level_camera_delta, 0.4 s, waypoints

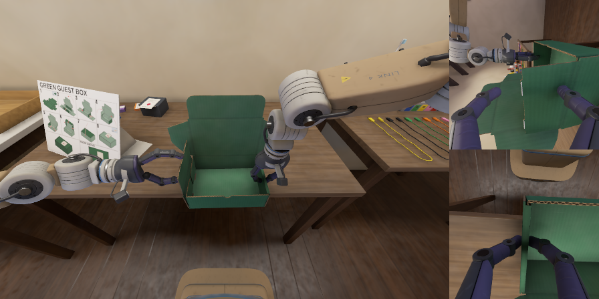R 131 420 288, -1 100 9, -100 0 -3, 3, tips 0 -9 145, 0 10 145. L -126 325 264, 97 14 18, -14 99 0, 86, tips 0 59 142, 0 -44 146. Base. Head 0 44. Camera 487, 0 70 72, 100 0 0

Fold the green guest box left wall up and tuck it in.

R499502500500500500497t500524486i500466480 L490530505501496471486t500486504i500500500 B500499500 E502498
